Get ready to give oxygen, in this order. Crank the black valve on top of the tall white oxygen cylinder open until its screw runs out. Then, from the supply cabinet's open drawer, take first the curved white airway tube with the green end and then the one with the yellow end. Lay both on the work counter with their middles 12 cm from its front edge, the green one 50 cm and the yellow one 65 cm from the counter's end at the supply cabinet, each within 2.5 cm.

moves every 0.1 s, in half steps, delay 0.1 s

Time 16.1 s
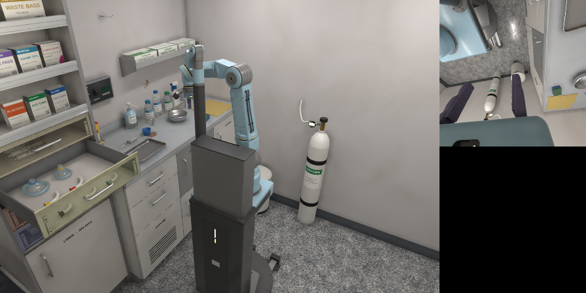C530 R462655627500600500416499554072e522595573

hold
R500494500
R500480500e500482500
R500464500e500464500
R500458500e500456500
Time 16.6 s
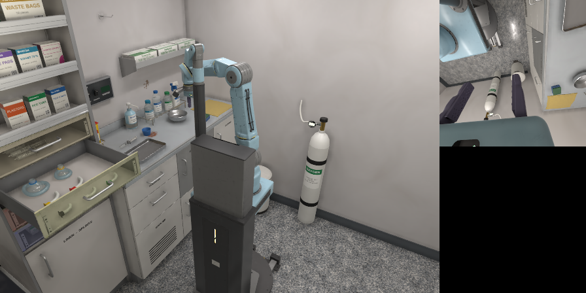C530 R462650627500600501416499554072e522591573

R500460500e500458500
R500470500e500464500
R500484500e500480500
R500496500
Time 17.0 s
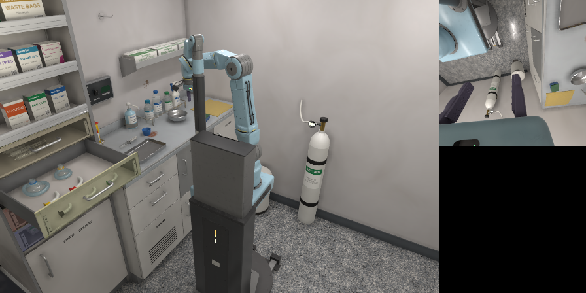C530 R462644627500600501416499554072e522584573

hold
hold
hold
B503500500
B511500500
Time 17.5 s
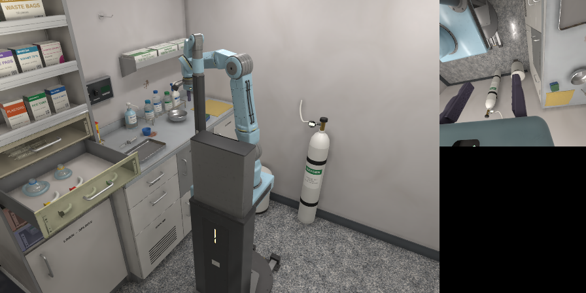C530 R462644627500600500416499554072e522584574

B524500500
B538500500
B549501499
B555501499
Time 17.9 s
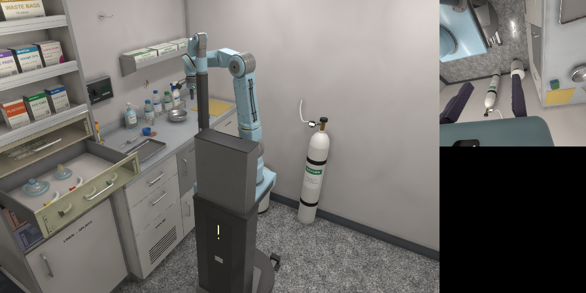C530 R469644638500600501416499554072e530584586

B558500500
B559500500
B556501499
B549501499
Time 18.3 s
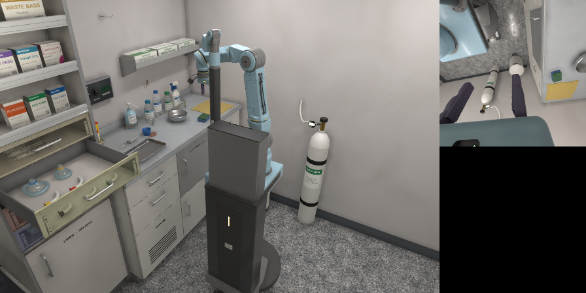C530 R483644660500600500416499554072e544584608

B540500500
B525500500
hold
hold
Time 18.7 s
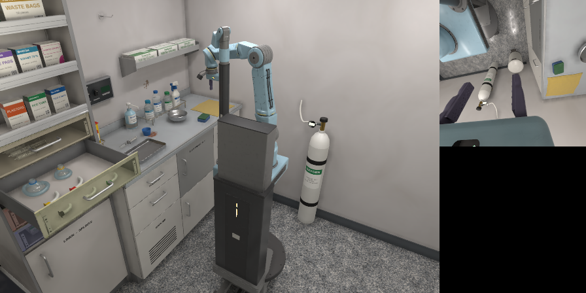C530 R491644673499600500416499554072e550584618

hold
hold
hold
hold
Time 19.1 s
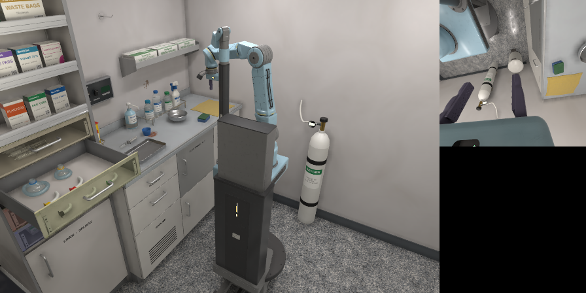C530 R490644672500600500416499554072e550584618

R509502513499502497500
R520506529500504496500
R535510550500508493500
R547512568499510490500
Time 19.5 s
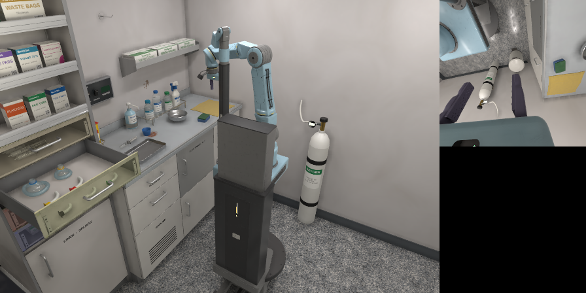C530 R493645676502600501417501556072e549585620

R556516585497510489500
R564518594498510492500
R569520600497510493500
R570518599498508496500
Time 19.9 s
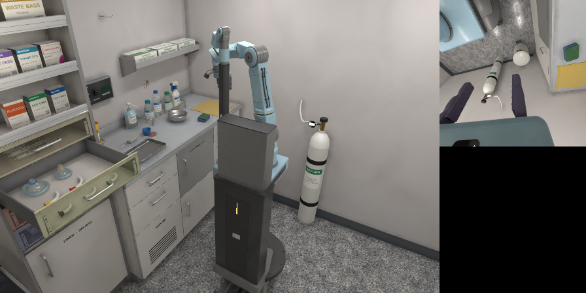C530 R506648695509600498422508563072e545587631

R573518598497506498500
R574518593497504498500
R577516591497500501500
R581516586496498502500
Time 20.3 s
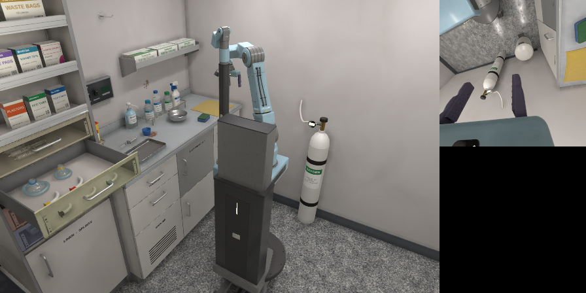C530 R522652716510599495425511565072e544592645

R588514581495496504500
R590512578495494504500
R596512570497492505500
R603512562497488505500
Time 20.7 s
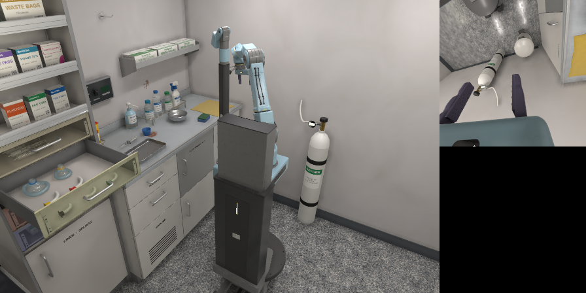C530 R541655734508599491422512562072e549598660

R607510555496482507500e537532554
R608510547496480507500
R611512537497476508500
R617516531499470509500
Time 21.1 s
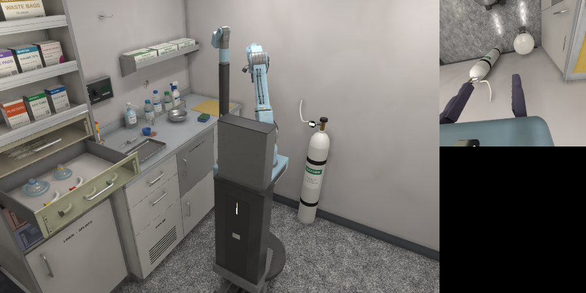C530 R565657745504599489414509550072e559606671

R615520523499466509500
R615522516499462509500
R618530508499458509500
R614536499501454510500
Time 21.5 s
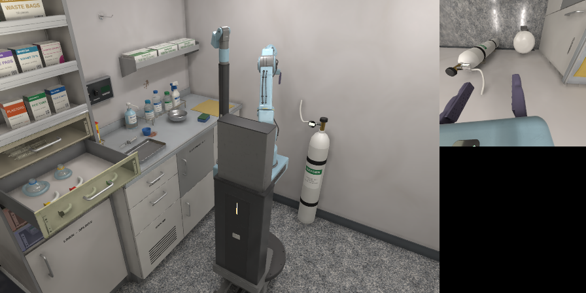C530 R591662750500599488403503525072e574612677

R613540493503448511500
R610542487503446511500
R610550479504442509500
R609552474505440510500
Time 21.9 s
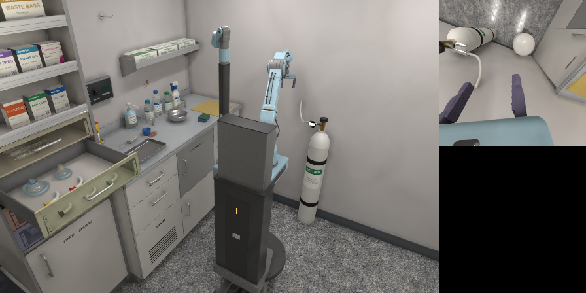C530 R615671747497599489401495486072e590617678

R603550468505438510500
R601550464506438509500
R601550455507438507500
R602546451507440507500
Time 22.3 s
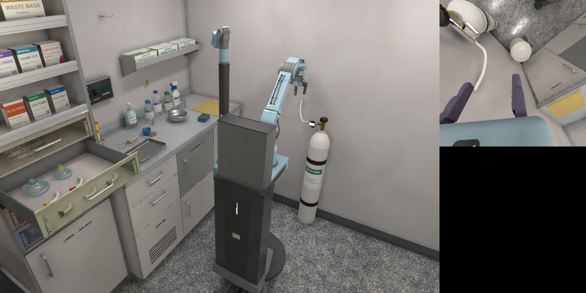C530 R638682740495599491419490443072e605620673

R602542446507438504500
R598542446508440503500
R596540442509440501500
R597540440510440499500
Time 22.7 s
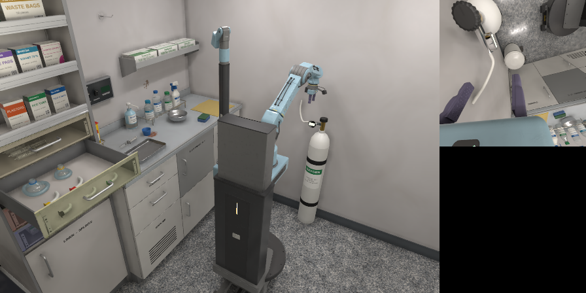C530 R660691728495600494453492412072e618624666

R599546444510440499500
R596548452508442498500
R580552470507448497500
R564554488505456496500
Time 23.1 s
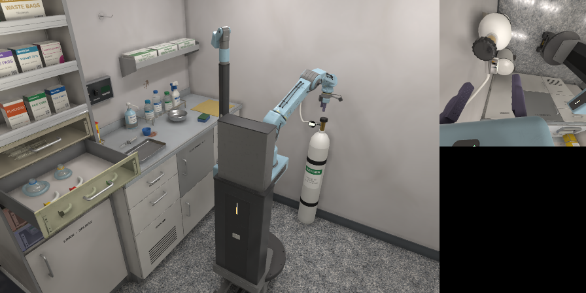C530 R681701717498600498496498400072e631631659

R542546505504470498500
R523530512501484498500
R509514508500492500500
hold
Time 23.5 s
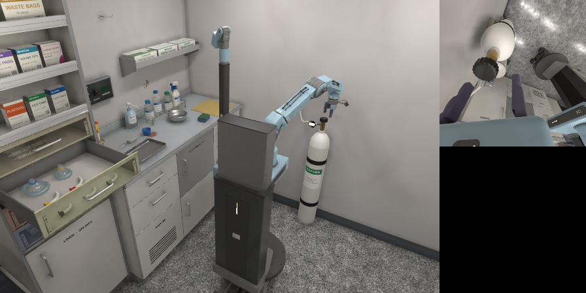C530 R689710718500600500516500401072e636639660

hold
hold
hold
hold
R494508513499500502500
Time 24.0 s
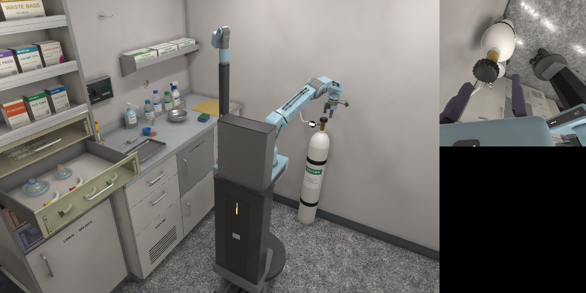C530 R689710718500600500516500401072e636639660

R490518524498500506500
R486534529499500509500
R488540526498500506500
R493544519500500504500
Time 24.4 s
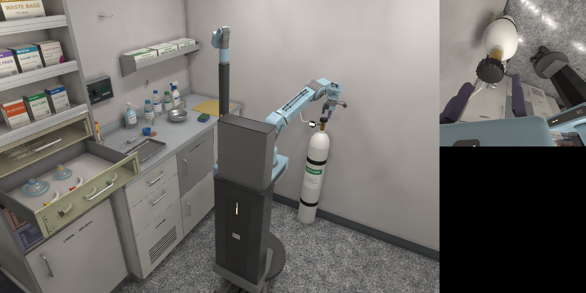C530 R687715723495600499516500401072e637647665

R495544511
R498536506
R499524509
R499516506
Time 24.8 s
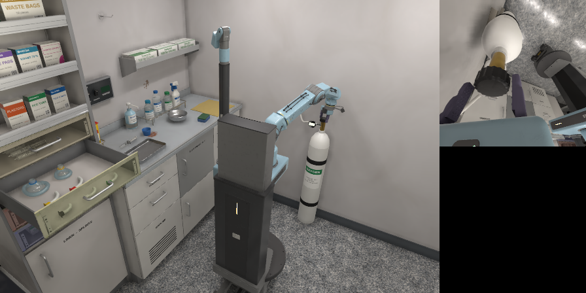C530 R686723725494600499516500401072e637653667

hold
hold
hold
R500500500500500500460
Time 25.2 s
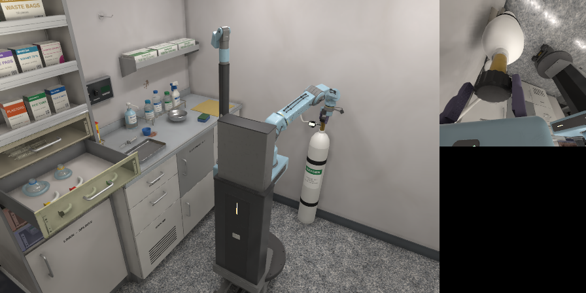C530 R686725726494600499516500401072e637653667

R500500500500500500460
R500500500500500500460
R500500500500500500460
R501498498498500499460
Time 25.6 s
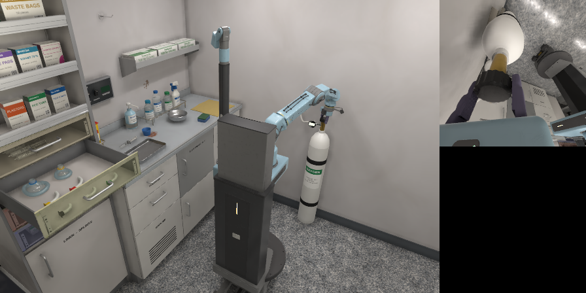C530 R686725726494600499516500401053e637653668

R501500498500500500490
R501500498500502500490
R499498497500512500490
R495498497500528500500
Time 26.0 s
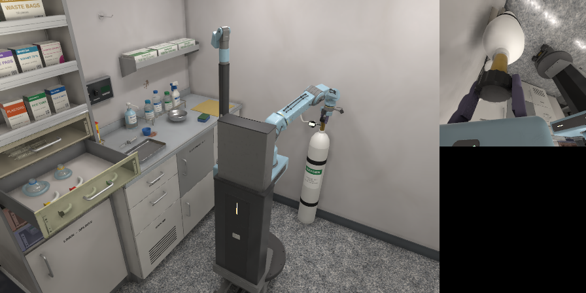C530 R686725726494600499516500401052e637653668

R489498498500548500500
R487498499498564499500
R483498501498582499500
R481498504498594499500
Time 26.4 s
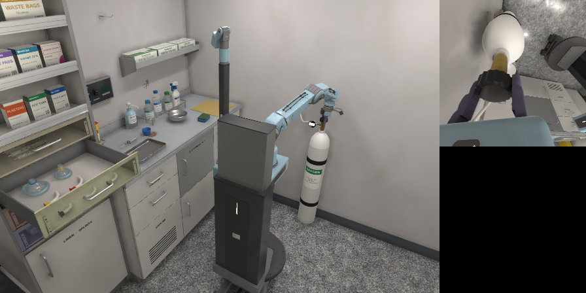C530 R684725726494600502479500402052e635649667

R482498510498598499500
R484498511498598499500
R487500513498598499500
R490498515497600501500
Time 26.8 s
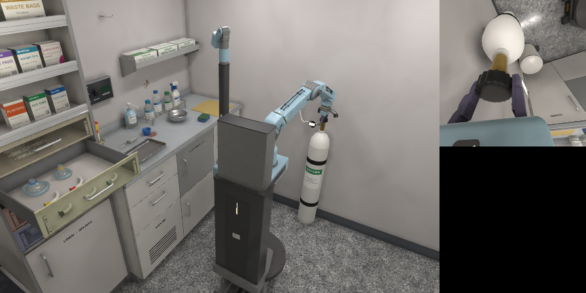C530 R680725729496600506421500439052e631644670

R494498517496602500500
R497500519496600500500
R503500518497600501500
R507500519498600499500
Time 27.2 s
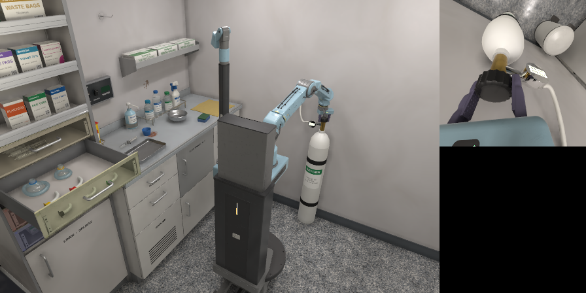C530 R679725734500600507400500506052e625645676

R511500516497602501500
R514500516497602501500
R518500513497600501500
R518500509497596501500
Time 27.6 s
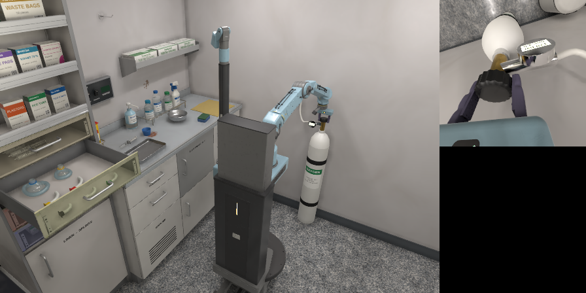C530 R681725738504600505430499571052e622651682

R517500503497578501500
R514500500497560501500
R510500499497540501500
R508500498497528501500
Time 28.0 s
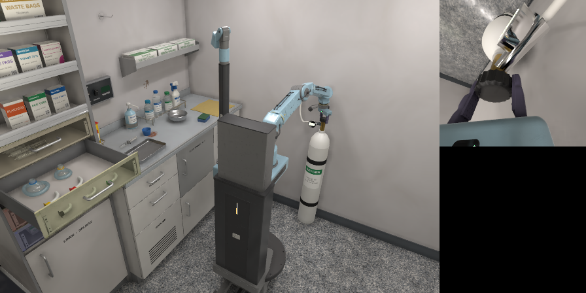C530 R684725739506600503474499597052e622657684

R507500497497522501500
R505500496497518501500
R505500496497514501500
R504500498499514502500
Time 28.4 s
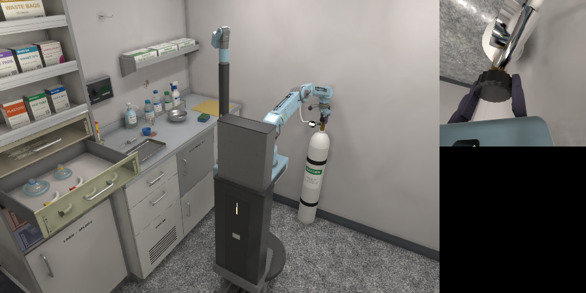C530 R684725740506600502484500599052e622659685

hold
hold
R502500497500512500519
hold
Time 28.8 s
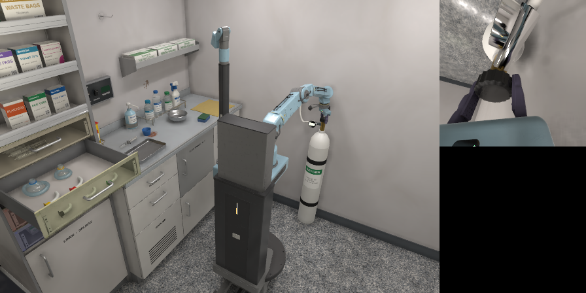C530 R684725740506600501485500599053e622659685

hold
hold
hold
hold
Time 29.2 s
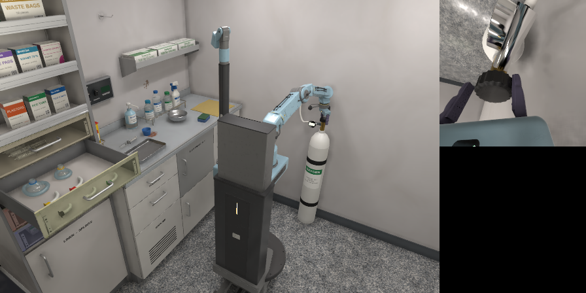C530 R684725740506600501490499600072e622659685

R503498499
R502496504
R500488507500496500500
R496478507500494500500
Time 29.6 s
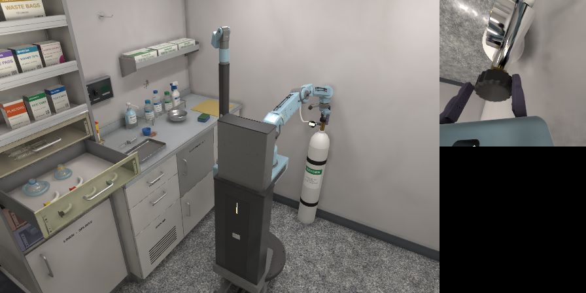C530 R685724740506600501491500600072e623660685

R495464504500486500500
R493450503500476500500
R483442494499468502500
R466440479499462502500
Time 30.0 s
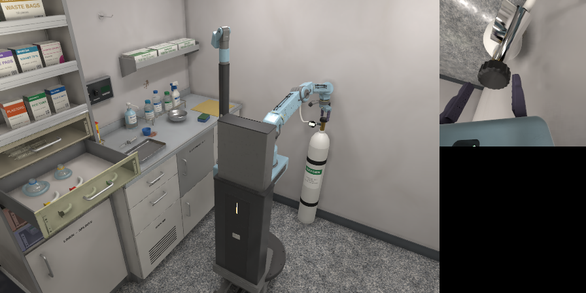C530 R684715741506600502477500597072e621654684

R447434471500456500500
R428430469500452500500
R415438473499450502500
R417450478499444502500
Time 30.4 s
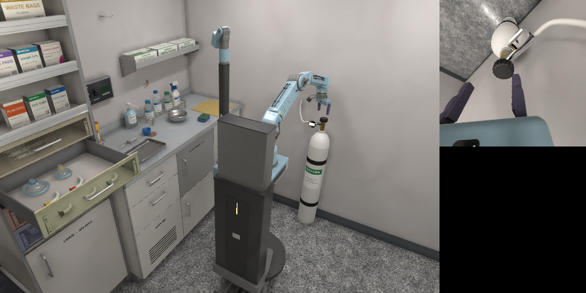C530 R671701735505600503446500584072e610629677

R415462485497440501500e447428471
R403464486497438501500e442430468
R390460487499438502500
R389458485499438502500
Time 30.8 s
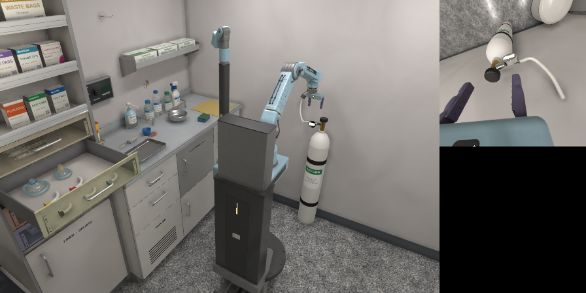C530 R650692731503600504414500551072e598613670

R389460485498438499500
R385458484498438499500
R386458485499438502500
R389460485499438502500
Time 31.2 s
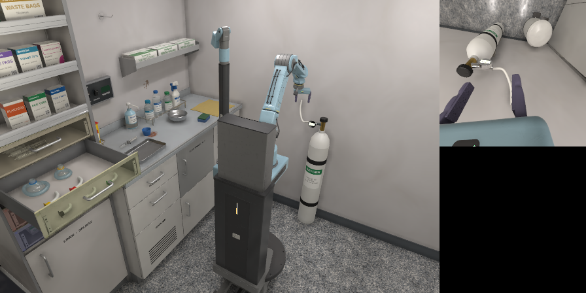C530 R625683728502600504400501507072e586601659

R389460485497438501500
R386460485497438501500
R386460485499436502500
R389460485499438502500
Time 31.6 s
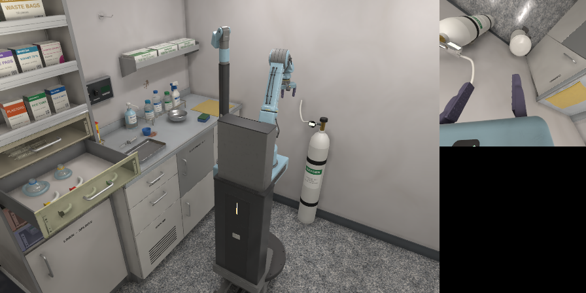C530 R604676725500600503406501465072e579595652

R387458484499438502500
R389460485498440499500
R391460486498438499500
R386460485500436500500
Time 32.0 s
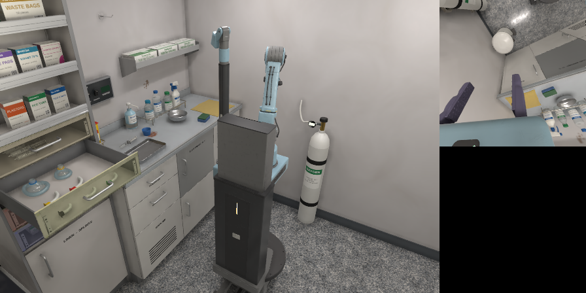C530 R576666721499600502437501423072e570590643

R389460485500438500500
R389462485500440500500
R388460486500438500500
R389460485500438500500
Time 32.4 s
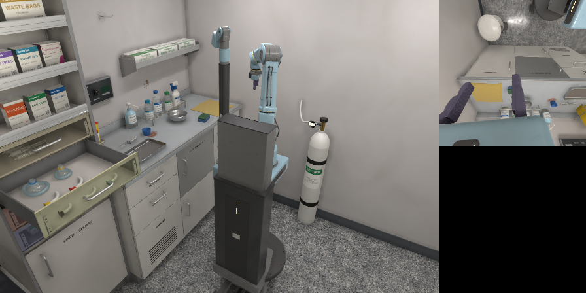C530 R552657717499600501479501402072e564588639

R387460484498438499500
R386460485498438499500
R397464487500442500500
R409468487500448500500
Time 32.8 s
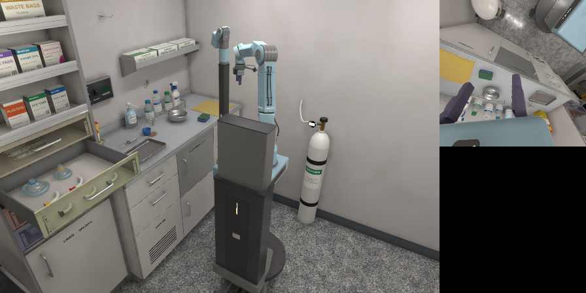C530 R530650715500600500521500402072e560588640

R426474489500460500500
R449482494499472502500
R471490498499484502500
R488496500500494500500
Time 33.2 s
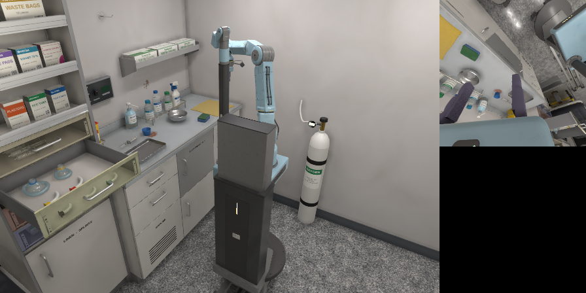C530 R513643712500600500552500414072e556590644

hold
hold
hold
B497500504
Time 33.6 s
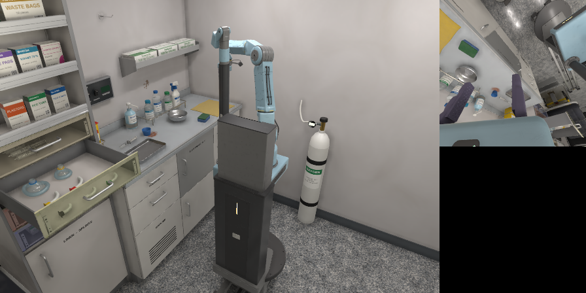C530 R513643712500600500553500415072e556590644

B494500512
B489500522
B484500531
B480500539
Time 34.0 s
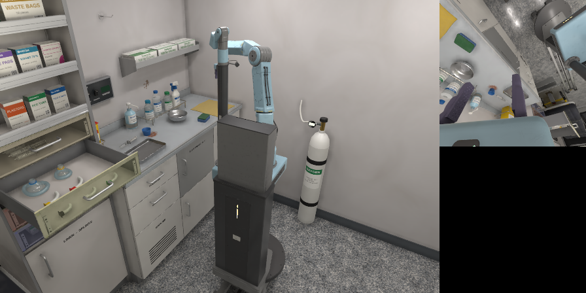C530 R503643706500600500558500418072e551590640

B476501548
B472503555
R498500499 B467504562
B464506567
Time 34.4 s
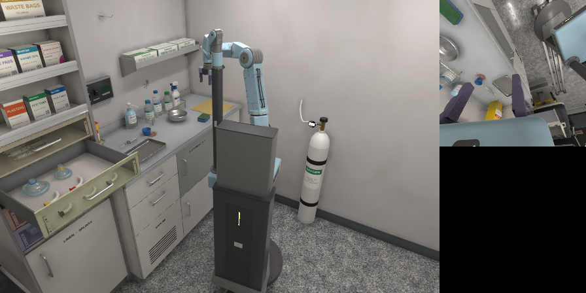C530 R479643686500600500570500429072e536590629

B461508573
B460511576
B459514578
B458516581
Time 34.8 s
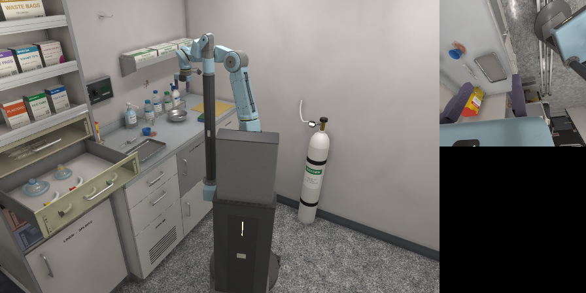C530 R447643654500600500585500447072e516590611

B458520582
B460522580
B463523578
B467525576
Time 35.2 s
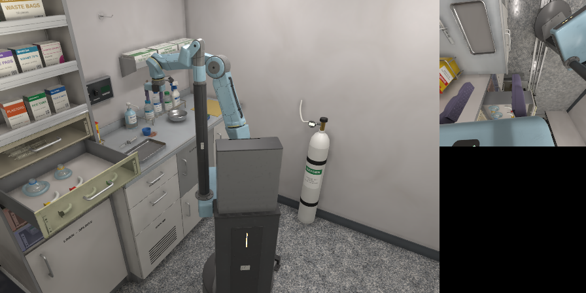C530 R418643612500600500595500469072e495590588

B470525571
B473524567
B478523561
B481521555
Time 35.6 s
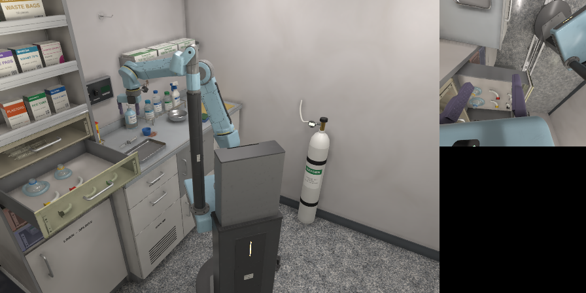C530 R398643575500600500599500489072e479590567

B484519548
B489516539
B492513530
B494509522
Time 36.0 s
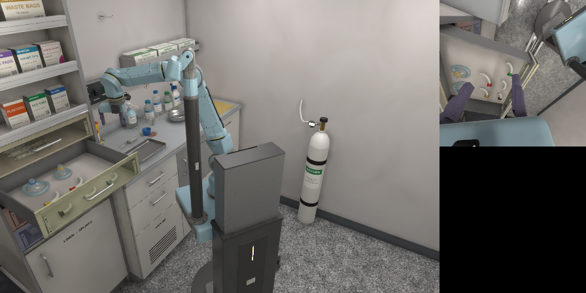C530 R389643552500600500600500502072e470590555

B497505512
hold
hold
hold
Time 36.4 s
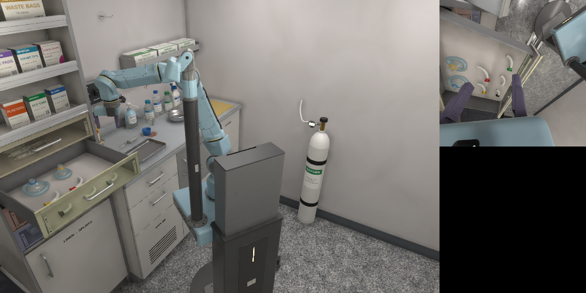C530 R388643549500600500600500504072e469590553

hold
hold
R498508496500492500464
R496518492500484498500
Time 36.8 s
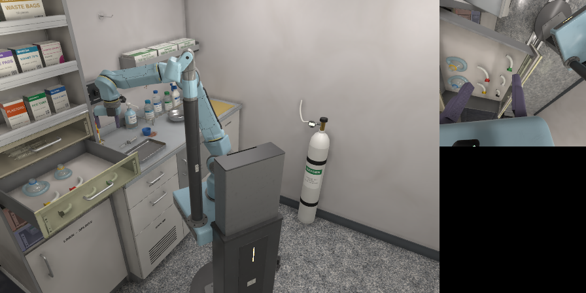C530 R388644548500600500600500506069e469590553

R495530488500472498500
R491540482502462498500
R489550478502450498500
R487560473502442496500
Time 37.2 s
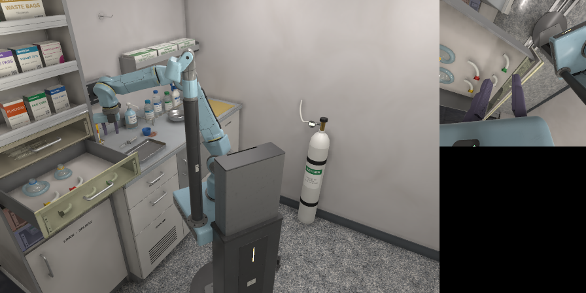C530 R386652545502600502594498533036e465592554

R487562473502440496500
R487560471502442496500
R489552476502450496500
R491544482500458498500
